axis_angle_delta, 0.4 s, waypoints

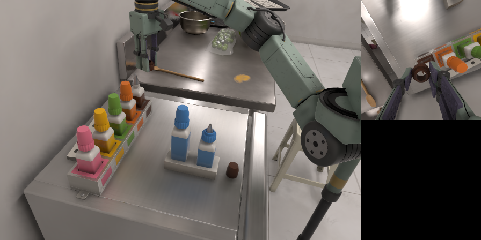R 745 -134 198, -1 1 -100, 40 91 0, 34. Base. Camera 466 581 538, 19 -79 -58, -96 -26 5

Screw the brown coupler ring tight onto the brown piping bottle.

position: 3.8 1.3 0.3; rotation: -0.04 -0.05 1.00 7.0; gripper: 2.6
base: 0.0 0.0 0.0
